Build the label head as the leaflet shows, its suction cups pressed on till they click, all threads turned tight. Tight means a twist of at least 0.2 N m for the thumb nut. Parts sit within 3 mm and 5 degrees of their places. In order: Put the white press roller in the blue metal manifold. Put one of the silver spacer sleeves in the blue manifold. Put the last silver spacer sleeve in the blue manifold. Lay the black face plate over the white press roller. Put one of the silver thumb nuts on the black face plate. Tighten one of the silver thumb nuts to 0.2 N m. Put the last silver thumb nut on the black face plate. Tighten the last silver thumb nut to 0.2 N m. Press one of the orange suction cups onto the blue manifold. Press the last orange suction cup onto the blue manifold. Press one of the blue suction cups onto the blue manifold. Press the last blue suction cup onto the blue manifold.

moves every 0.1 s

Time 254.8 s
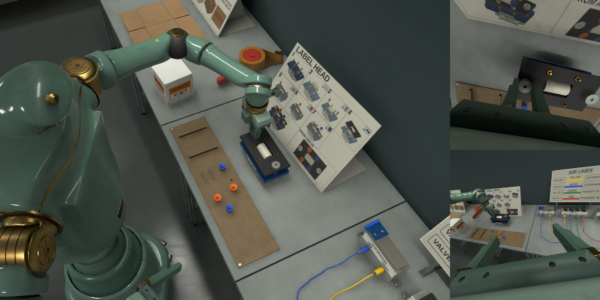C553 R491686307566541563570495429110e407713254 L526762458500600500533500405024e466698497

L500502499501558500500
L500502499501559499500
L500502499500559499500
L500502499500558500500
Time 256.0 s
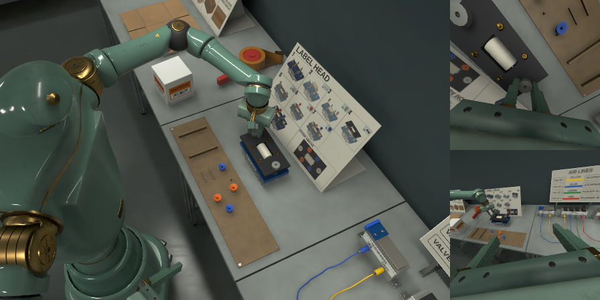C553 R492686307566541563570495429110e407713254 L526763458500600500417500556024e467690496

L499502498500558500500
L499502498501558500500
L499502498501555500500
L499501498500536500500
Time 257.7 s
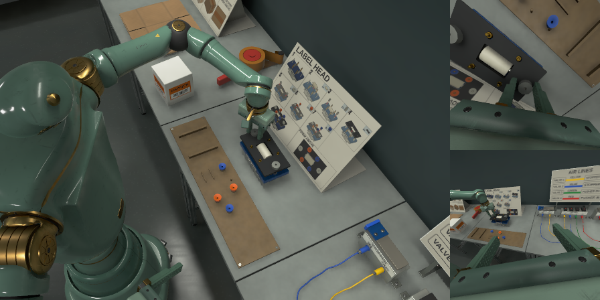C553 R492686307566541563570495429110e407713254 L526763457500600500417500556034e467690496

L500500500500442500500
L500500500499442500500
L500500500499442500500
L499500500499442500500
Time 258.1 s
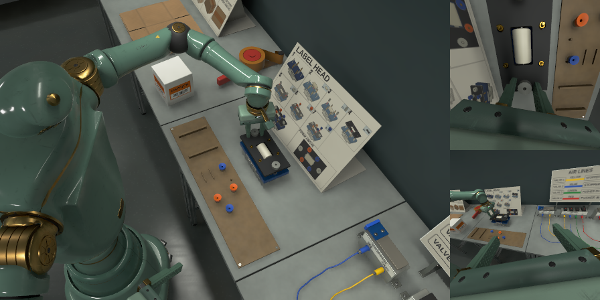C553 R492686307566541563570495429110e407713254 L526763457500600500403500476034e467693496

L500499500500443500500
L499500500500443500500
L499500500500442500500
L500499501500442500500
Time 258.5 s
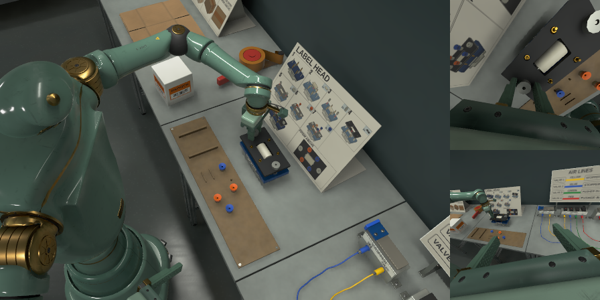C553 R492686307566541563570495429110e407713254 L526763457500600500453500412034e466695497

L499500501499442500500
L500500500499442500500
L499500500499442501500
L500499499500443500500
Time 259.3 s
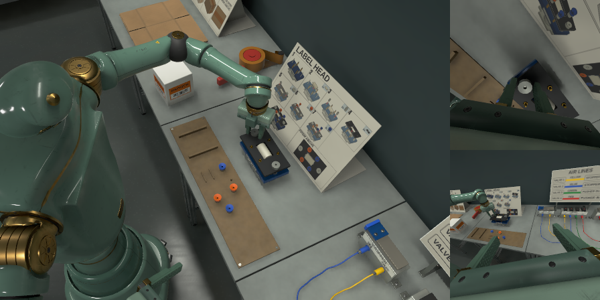C553 R492686307566541563570495429110e407713254 L526763457500600500592500462034e465702497

L499500500500442500500e499512498
L499500500500442500500
L499499500500442500500
L500500500500443501500
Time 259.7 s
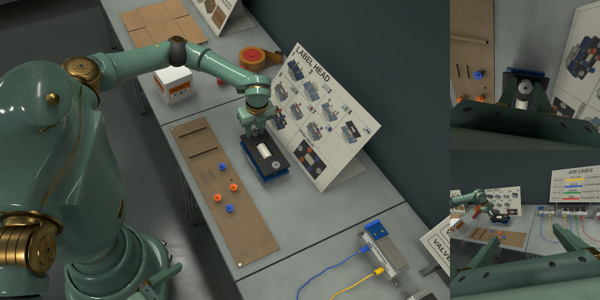C553 R492686307566541563570495429110e407713254 L526763457500600500590500543034e464706496

L500500500500443500500
L500500500500442500500
L499499500499455500500
L499500500499477500500
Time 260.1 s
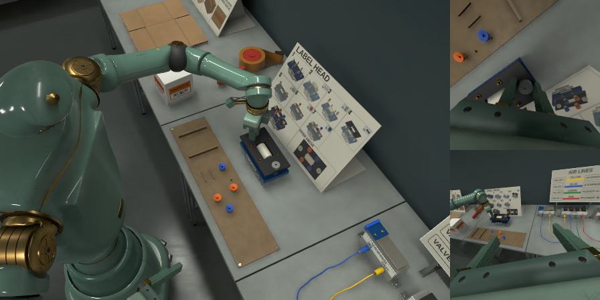C553 R492686307566541563570495429110e407713254 L526763457500600500534500594034e464710495

hold
hold
hold
L500499500500500500466
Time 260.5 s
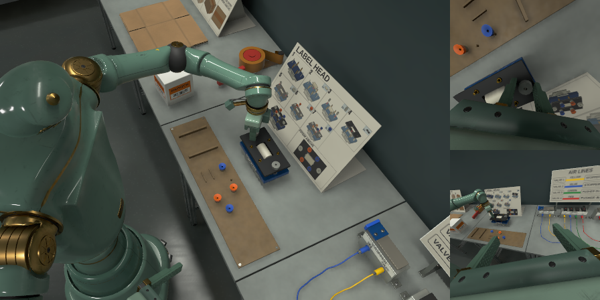C553 R492686307566541563570495429110e407713254 L526763457500600499529501596034e464710495

hold
hold
L499500499500501500500
L499500499500513500500
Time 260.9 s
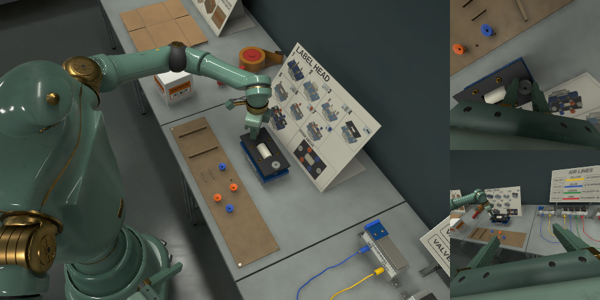C553 R492686307566541563570495429110e407713254 L526763458500600500531500595026e464710495

L499500499500535500500
L499500499500552500500
L499500499501557500500
L499499499501558500500
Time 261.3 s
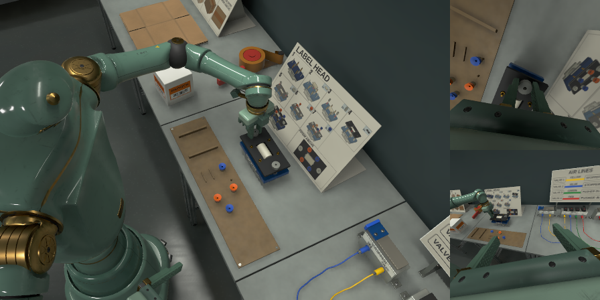C553 R492686308566541563570495429110e407713254 L526763458500600500585500552026e464707496

L499499499501559500500
L499499499500559499500
L499499499500558499500
L499499499500558500500
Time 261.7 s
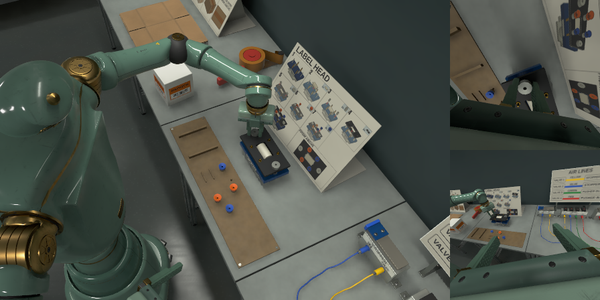C553 R492686307566541563570495429110e407713254 L526763458500600500596500472026e465703497

L499499498501559500500
L499499498501559499500
L499499498500559500500
L499499499500558500500
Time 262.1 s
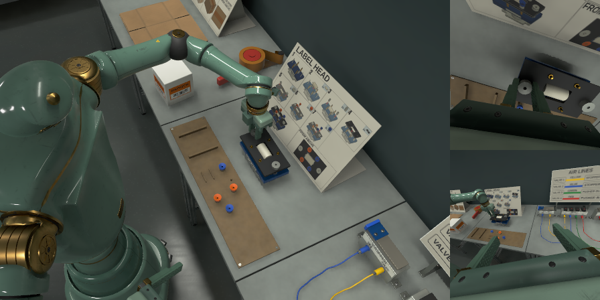C553 R492686308566541563570495429110e407713254 L526763458500600500543500410026e466699497

L499499499500558500500
L499499499500558500500
L499499499500559500500
L499499499500559500500
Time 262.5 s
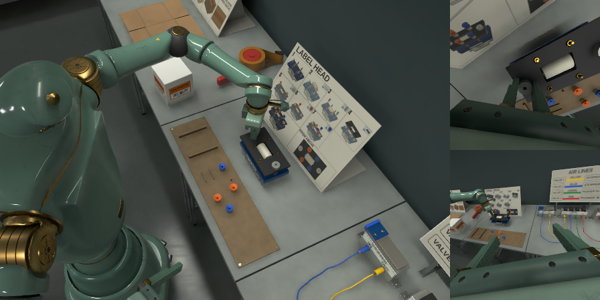C553 R492686307566541563570495429110e407713254 L526763458500600500461500408026e466696497

L499499499500558499500
L499499499501557499500
L499499499501558499500
L499499499501558500500
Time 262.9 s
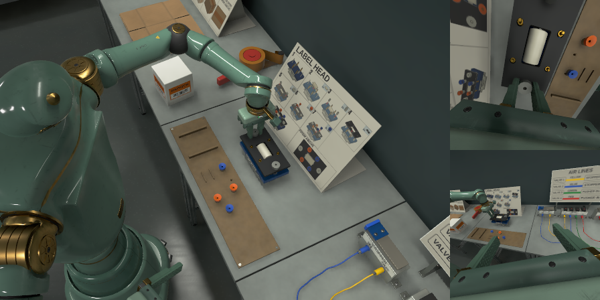C553 R492686307566541563570495429110e407713254 L526763458500600500406500467026e466693497

L499498499500558500500
L499498499500558500500
L499498499500558499500
L499498499500558499500
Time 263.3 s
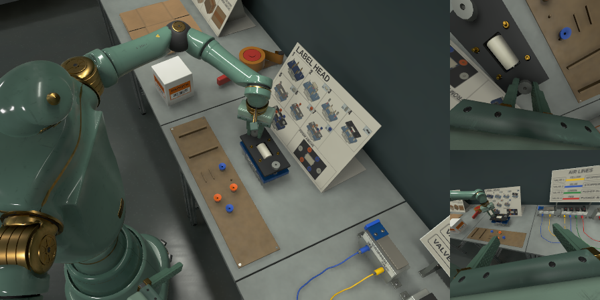C553 R492686307566541563570495429110e407713254 L526763458500600499412500548026e467691496

L500498499501558499500
L500498499501557499500
L500498499501558499500
L500498499500545500500
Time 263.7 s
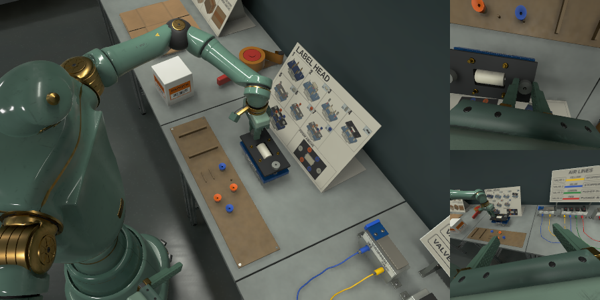C553 R492686308566541563570495429110e407713254 L526763458500600500475500597026e467689496

L500498499500523500500
hold
hold
L500498499500500500510
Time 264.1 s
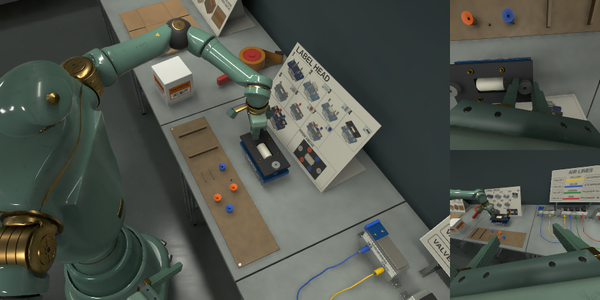C553 R492686307566541563570495429110e407713254 L526763458500600500486500599028e467688496

L500498499500500500508
hold
hold
L500500500500496500500
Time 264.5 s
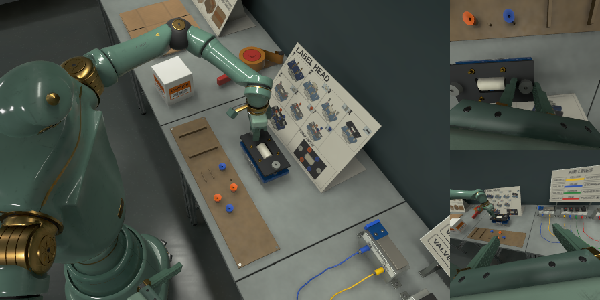C553 R492686307566541563570495429110e407713254 L526763457500600500486500599034e467688495

L500500500500477500500
L499500500500455500500
L499500500500444500500
L499500500499442500500
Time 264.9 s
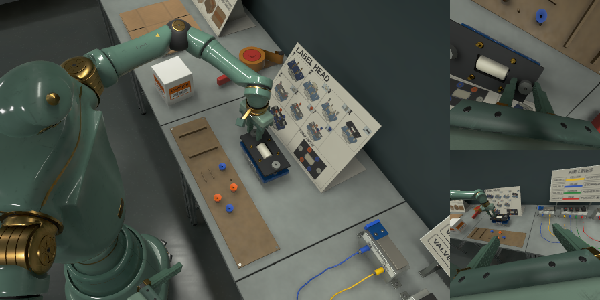C553 R492686307566541563570495429110e407713254 L526763457500600500430500572034e467689496

L500499500499442500500
L500499501500443500500
L499499501500443500500
L499500500499442500500
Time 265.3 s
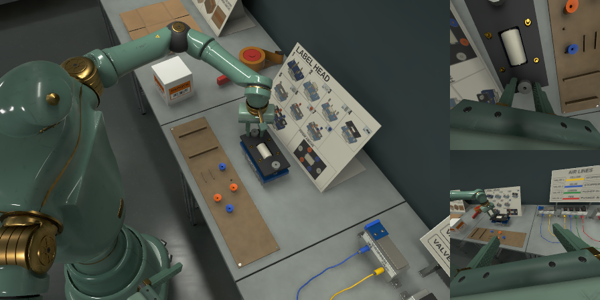C553 R492686307566541563570495429110e407713254 L526763457500600500400500497034e467691496

L499500500499442500500
L500500501500442500500
L500500500500442500500
L500500500499442500500
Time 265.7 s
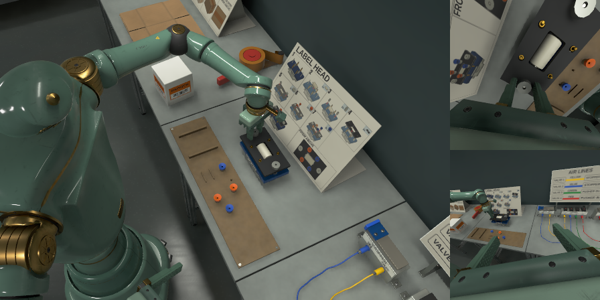C553 R492686307566541563570495429110e407713254 L526763457500600500436500423034e466694497

L500499500499443500500
L499500501499442501500
L499499500500442500500
L499500500500442500500
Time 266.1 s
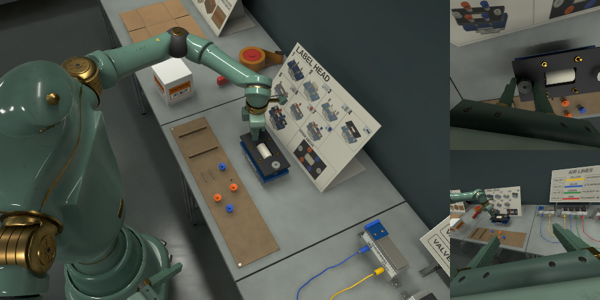C553 R492686307566541563570495429110e407713254 L526763457500600500514500401034e466697497

L500499500500443500500
L500500500500443501500
L500500500500442500500
L499500500500442500500
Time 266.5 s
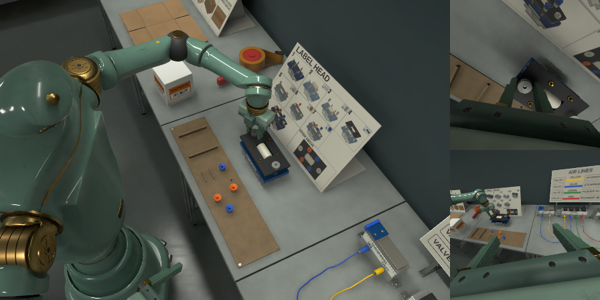C553 R492686307566541563570495429110e407713254 L526763457500600500583500444034e465700497

L499499500499442500500
L499500500499443500500
L500500500500443500500
L500500500500442500500
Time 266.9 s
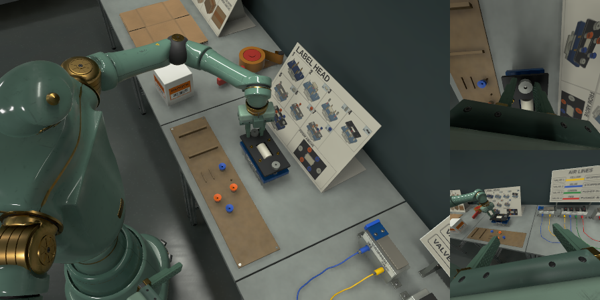C553 R492686307566541563570495429110e407713254 L526763457500600500597500523034e465704497

L499500500499442501500
L499500500499442500500
L500500500500443500500
L500499500500446500500
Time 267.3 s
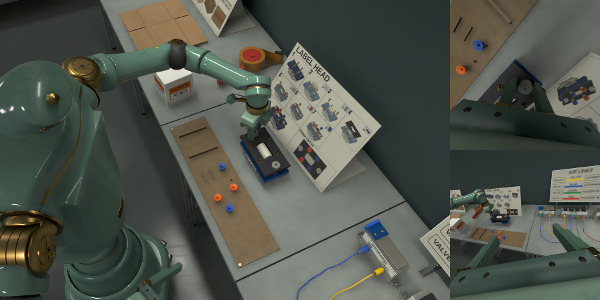C553 R492686307566541563570495429110e407713254 L526763457500600500549500587034e464708496

L500499500500466500500
L499500500500487500500
hold
hold
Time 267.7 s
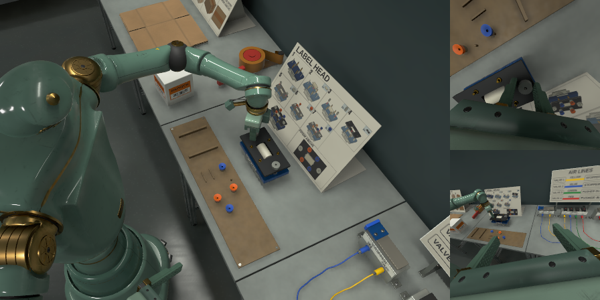C553 R492686307566541563570495429110e407713254 L526763457500600500529500596034e464709495

L500499500500500500466
hold
hold
hold
L499499499499504500500
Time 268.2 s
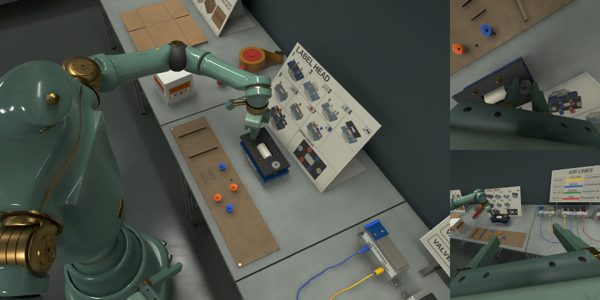C553 R492686307566541563570495429110e407713254 L526763458500600500529500596025e464709495

L499499499500524500500
L499499499500545500500
L499499499500556500500
L499499499500558500500
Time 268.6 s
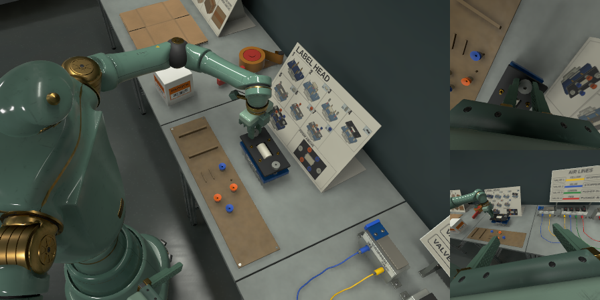C553 R492686307566541563570495429110e407713254 L526763458500600499580500560024e464707496

L499499499501558500500
L499499499501558500500
L499499499501559500500
L499499499500559500500
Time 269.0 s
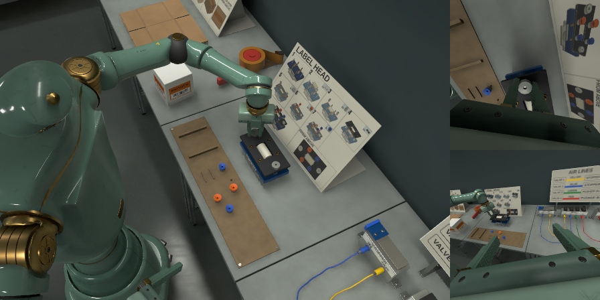C553 R492686308566541563570495429110e407713254 L526763458500600500598500481024e465703496

L499499499500558500500
L499499499500558499500
L499499499500559499500
L499499499500559499500
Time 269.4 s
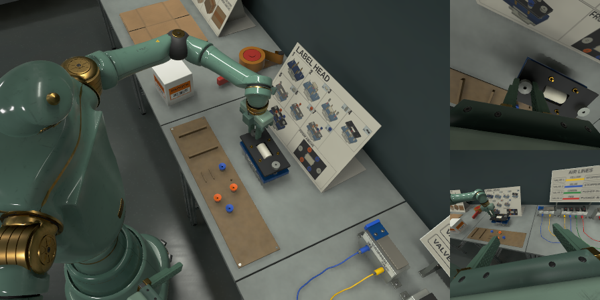C553 R492686307566541563570495429110e407713254 L526763458500600500552500415024e465699497

L499499499500559500500
L499499499501558500500
L499499499501558499500
L499498499501559499500
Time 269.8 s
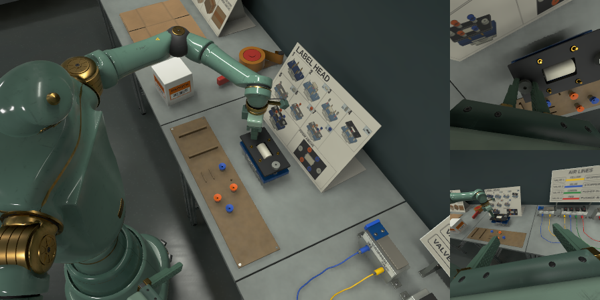C553 R492686307566541563570495429110e407713254 L526763458500600500472500404024e466696497

L499498499500559500500
L499498499501558500500
L499498499501558500500
L499498499500558499500
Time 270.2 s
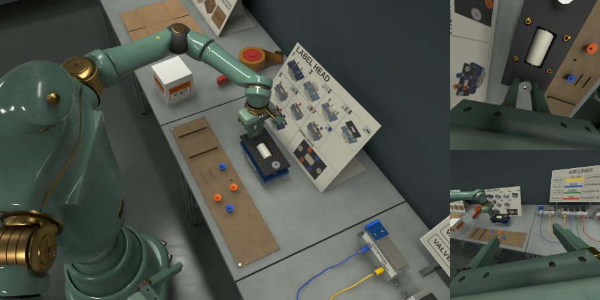C553 R492686308566541563570495429110e407713254 L526763458500600500410500457024e466693496

L499498499500558499500
L499498499500558499500
L499498499501559499500
L499498499501559499500
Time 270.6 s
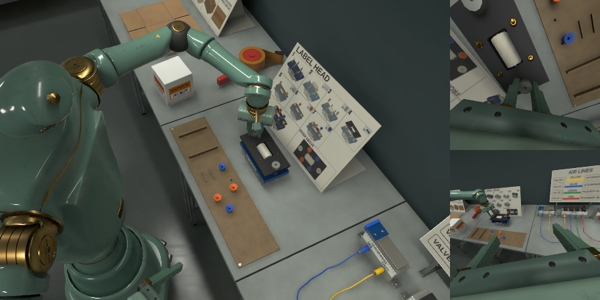C553 R492686307566541563570495429110e407713254 L526764458500600500408500538024e467691496

L499498499500558500500
L499498499500558500500
L499498499500558500500
L499498498501554499500
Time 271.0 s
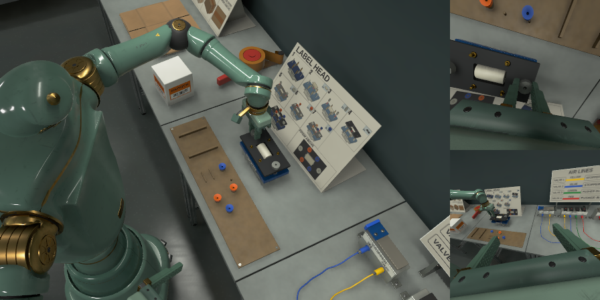C553 R492686307566541563570495429110e407713254 L526764458500600499465500594024e467689496

L499498498501535499500
L499498499500514500500
hold
hold
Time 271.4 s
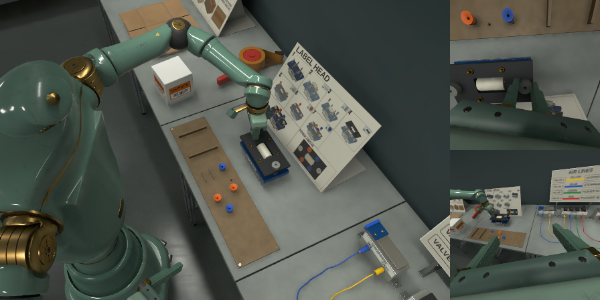C553 R492686307566541563570495429110e407713254 L526764458500600500486500599024e467688496

L499498499500500500510
hold
L500499499500496500500
L500500500500476501500
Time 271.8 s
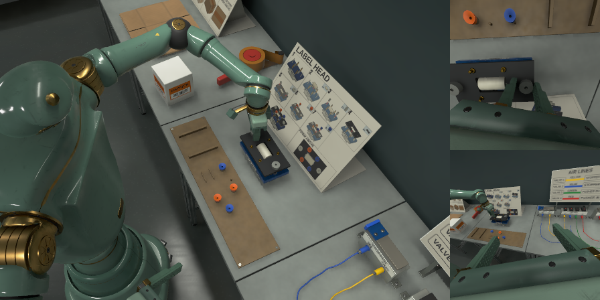C553 R492686307566541563570495429110e407713254 L526763457500600500481500598034e467688495

L500500501499455501500
L499500501499444500500
L499500500500443500500
L499499500500442500500
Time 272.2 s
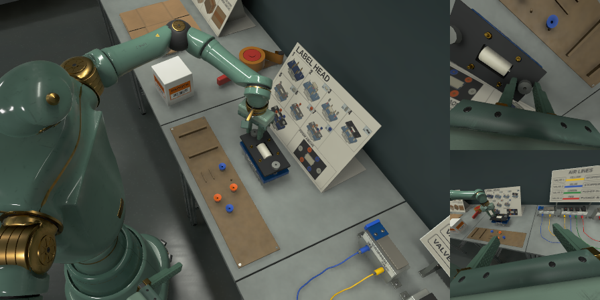C553 R492686307566541563570495429110e407713254 L526763457500600500417500556034e467690496

L500499500499442500500
L500500500499442500500
L500500501500442500500
L500499500500442500500
